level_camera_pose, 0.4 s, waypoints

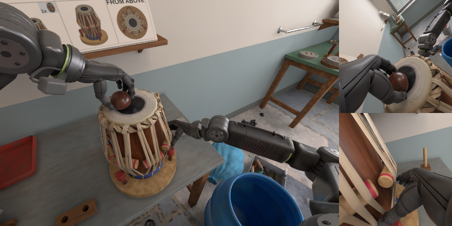R -19 442 338, -76 57 -30, -37 -1 93, 81, tips 13 -11 103, 18 89 104, 3 90 105, -10 90 102, -24 88 85. L -120 218 281, 10 99 10, -71 14 -69, 42, tips 12 -12 104, 18 -66 106, 4 -68 105, -11 -63 102, -23 -62 92. Base. Head -14 43. Camera 1290, 0 68 73, 100 0 0
R495611335424557470463499593081t500500500i500500500m500500500r500500500l500500500 L470555320510599510429514431042t500500500i500500500m500500500r500500500l500500500 B500500500 E500500

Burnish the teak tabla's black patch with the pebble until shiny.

R495610334424557470463499593081t500500501l500499501 L470555320510599510429514431027t502467490i499519496m500512497r500504499
